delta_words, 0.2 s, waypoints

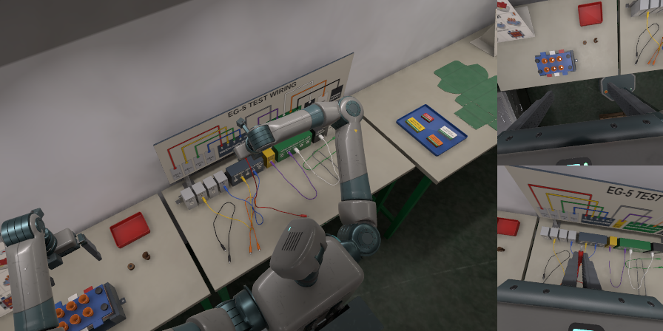R -57 1064 797, -24 88 41, 86 -1 52, 10. L -544 971 329, 0 100 0, 85 0 53, 128. Base. Camera 1513, -3 82 57, 100 4 0

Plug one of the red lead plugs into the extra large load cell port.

R left 60 down 54 near 23 tipnear 5 tipright 3 close 10 L right 0 B500500500
